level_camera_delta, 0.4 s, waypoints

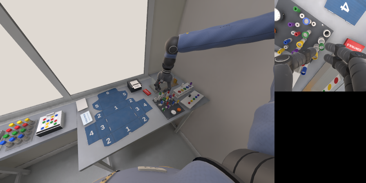R 204 535 556, 0 100 1, -84 0 55, 18, tips 0 -21 177, 15 20 178, -15 20 178. Base. Camera 669, 0 71 71, 100 0 0

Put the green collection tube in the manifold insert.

R500533500500500501501t500500500i500500500m500500500 B500500500
